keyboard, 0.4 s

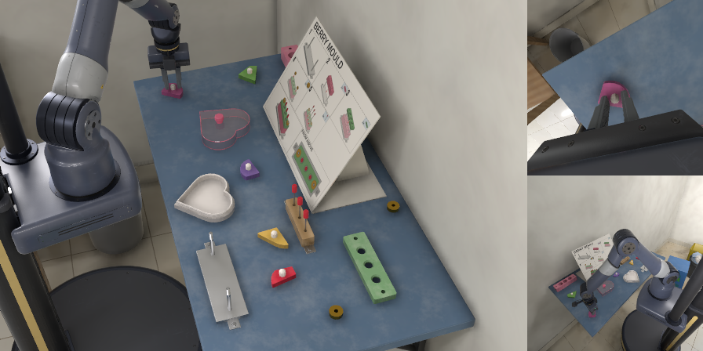R -289 1232 1636, 0 100 -1, 99 0 12, 24. Base. Camera 2063, -2 70 71, 100 3 0

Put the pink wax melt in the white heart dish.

> x24
